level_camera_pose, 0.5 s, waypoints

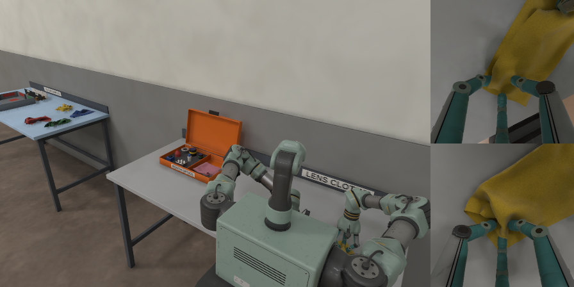R 567 942 941, -4 99 -9, -55 5 84, 24, tips 0 -21 147, 17 10 146, -17 9 146. L 373 940 938, 26 96 -13, 89 -29 -35, 33, tips 0 25 147, 21 -12 147, -21 -13 147. Base. Camera 966, 0 43 90, 100 -1 0
R642736485496599491445505584024t500500500i500500500m500500500 L593735485526596487589471465033t500500500i500500500m500500500 B500500500

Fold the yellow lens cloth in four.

R644735488496600491446505584054t500486500i513508500m486508500 L592732487526596487589471465054t500509500i509495500m491495500
